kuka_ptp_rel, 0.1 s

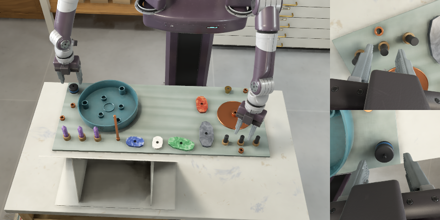R joints 52 46 20 92 -2 23 -50, 301 -511 817, -1 0 -100, 0 -100 0, 64. L joints 4 48 26 75 23 21 -54, 546 188 821, 22 -12 -97, -49 -87 0, 42. Torso joints 704. Base. Camera 1348 -105 1972, -62 -1 -79, -3 100 2

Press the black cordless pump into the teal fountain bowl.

R: PTP_REL {A1 -0.09, A2 0.81, A3 0.10, A4 -0.57, A5 -0.02, A6 -0.34, A7 0.12}
L: PTP_REL {A1 -0.01, A2 0.00, A3 -0.02, A4 0.01, A5 -0.04, A6 0.01, A7 0.05}
